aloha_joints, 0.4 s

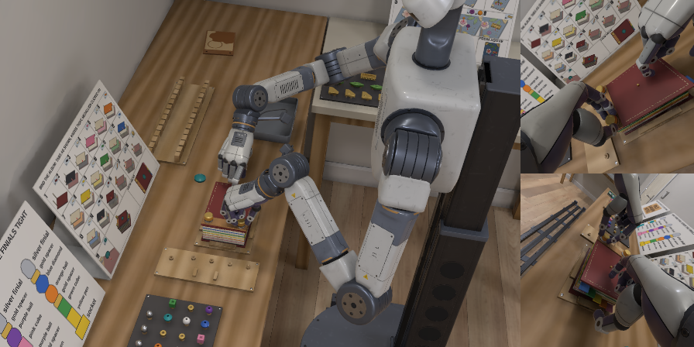R joints 37 36 -56 105 77 -58 -37, 449 -24 70, 1 18 -98, 9 98 18, 41, tips 15 8 117, 15 86 118, 6 43 74, -10 40 66, -21 39 60. L joints 4 17 -29 134 -3 -96 32, 417 124 89, 0 1 -100, -100 2 0, 12, tips 16 -31 124, 25 -57 125, 6 -58 125, -10 -42 56, -22 -41 51. Torso joints 735. Base. Camera 230 1342 1325, 9 -75 -66, -98 -17 6
[0.063, 0.298, -0.512, 2.331, -0.054, -1.680, 0.562, 0.12, 0.016, -0.031, 0.124, 0.025, -0.057, 0.125, 0.006, -0.058, 0.125, -0.010, -0.042, 0.056, -0.022, -0.041, 0.051, 0.651, 0.625, -0.974, 1.839, 1.342, -1.005, -0.648, 0.43, 0.015, 0.008, 0.117, 0.015, 0.086, 0.118, 0.006, 0.043, 0.074, -0.010, 0.040, 0.066, -0.021, 0.039, 0.060, 0.735, 0.000, 0.000, 0.000]

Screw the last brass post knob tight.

[0.142, 0.544, -0.442, 2.274, 0.582, -1.430, 0.076, 0.00, 0.016, -0.031, 0.124, 0.024, -0.055, 0.125, 0.006, -0.057, 0.124, -0.010, -0.042, 0.056, -0.021, -0.041, 0.051, 0.650, 0.627, -0.974, 1.839, 1.344, -1.004, -0.650, 0.43, 0.015, 0.009, 0.118, 0.015, 0.086, 0.118, 0.006, 0.043, 0.074, -0.010, 0.040, 0.066, -0.021, 0.039, 0.060, 0.735, 0.000, 0.000, 0.000]
